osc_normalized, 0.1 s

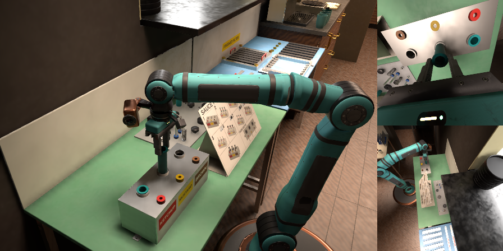R 456 206 1033, 0 0 -100, -1 100 0, 37. Base. Camera -27 892 1666, 41 -73 -54, -86 -51 3

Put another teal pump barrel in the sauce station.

[0.000, 0.001, -0.026, 0.000, 0.000, 0.000, 1.00, 0.000, 0.000, 0.000]
